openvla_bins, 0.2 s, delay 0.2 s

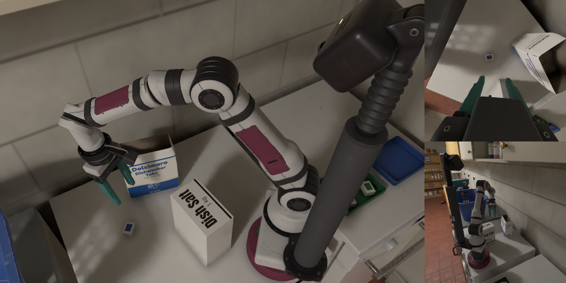R -212 116 855, 16 65 74, 44 -72 54, 48. Camera 900, 0 -66 -75

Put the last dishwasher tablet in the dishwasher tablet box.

126 139 132 136 107 91 153
